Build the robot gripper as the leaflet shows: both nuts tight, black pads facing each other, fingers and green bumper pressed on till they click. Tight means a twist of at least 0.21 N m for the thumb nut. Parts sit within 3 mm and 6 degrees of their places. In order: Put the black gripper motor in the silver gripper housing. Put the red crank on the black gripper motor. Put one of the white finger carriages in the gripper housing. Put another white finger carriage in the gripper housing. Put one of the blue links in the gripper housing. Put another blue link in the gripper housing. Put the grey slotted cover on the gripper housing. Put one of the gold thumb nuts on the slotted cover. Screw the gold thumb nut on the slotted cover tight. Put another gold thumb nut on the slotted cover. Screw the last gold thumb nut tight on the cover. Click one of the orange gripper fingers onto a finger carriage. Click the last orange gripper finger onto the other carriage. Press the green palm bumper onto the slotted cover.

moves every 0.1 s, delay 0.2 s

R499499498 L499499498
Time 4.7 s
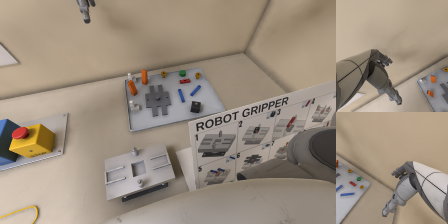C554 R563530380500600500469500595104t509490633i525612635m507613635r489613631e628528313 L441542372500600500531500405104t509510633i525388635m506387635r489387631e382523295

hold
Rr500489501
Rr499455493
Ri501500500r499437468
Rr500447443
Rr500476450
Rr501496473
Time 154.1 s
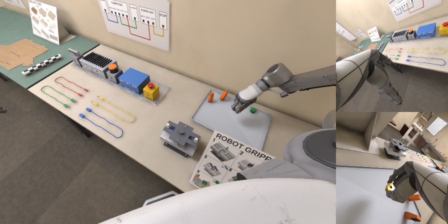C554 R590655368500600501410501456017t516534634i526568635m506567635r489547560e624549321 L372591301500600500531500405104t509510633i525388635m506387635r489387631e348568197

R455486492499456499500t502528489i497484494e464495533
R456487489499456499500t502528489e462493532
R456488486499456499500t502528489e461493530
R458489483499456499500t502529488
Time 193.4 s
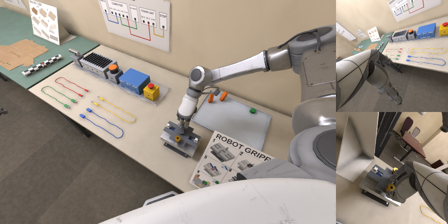C554 R521650341501600500431500428018t516533634i525567635m506568635r489547560e604556339 L372592301500600500531500405104t509510633i525388635m506387635r489387631e348567197

R501497501501516501500t499525491i498488496
Rt499525491
R501497501t498525491
Rt498524491
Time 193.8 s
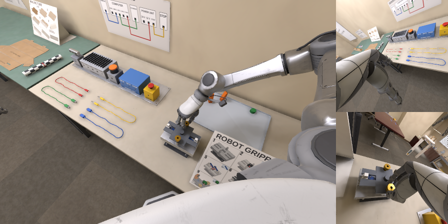C554 R521650341500600500413500451018t516533634i526567635m506568635r489547560e610553336 L372592301500600500531500405104t509510633i525388635m506387635r489387631e348567197

R501497500t498524491m500486494
Rt498523492
R501499499500500500500t498523492
Rt498523492
Rt498524491i498488496
Rt498524491
R501499499500500500500t498524491
Rt498524491
Rt498524491
Rt498524491
Rt498524491
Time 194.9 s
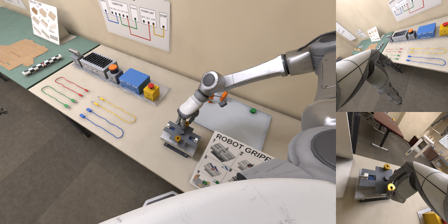C554 R521650341500600499413500451018t516533634i526567635m507568635r489547560e610554335 L372592301500600500531500405104t509510633i525388635m506387635r489387631e348567197

Rt498524491
Rt498524491
Rt498524491
Rt498523492i498489496m499487494
R501498500t499511497i499495499m500493498
R501497500501500500500t500499500i500501500m501500500
R501496501m500501500
hold
R501498500t500499500i500500499m499500500
Ri500500499m500500499
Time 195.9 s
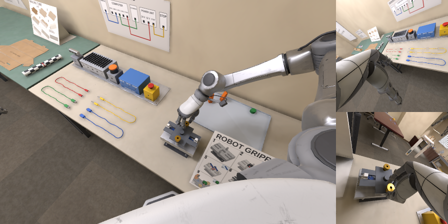C554 R521649341500600500413500451023t515531634i527569636m507571636r489547560e610553335 L372592301500600500531500405104t509510633i525388635m506387635r489387631e348567197

Rt499495500i499504500m500504499r500499501
Rt499496500i499505500m500505499r500498505
Ri499505500m500503500r500497507
Ri499502500r500497507
Rr500499506
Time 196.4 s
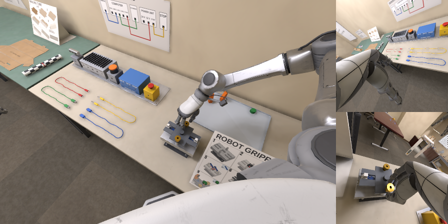C554 R521649341500600500413500451032t515527634i526575635m507575635r489545565e610553335 L372592301500600500531500405104t509510633i525388635m506387635r489387631e348567197

Ri500499500m500499500
R497499503
R491499510r500500501
R489499508500499500500
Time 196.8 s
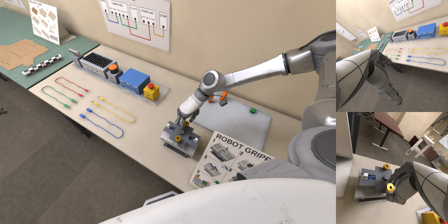C554 R521649342500600500413500451032t515527634i526575635m507574635r489544571e609553336 L372592301500600500531500405104t509510633i525388635m506387635r489387631e348567197

R490499497500497500500
R498499485501496500500
R509499477501496500500
R517499478500496500500
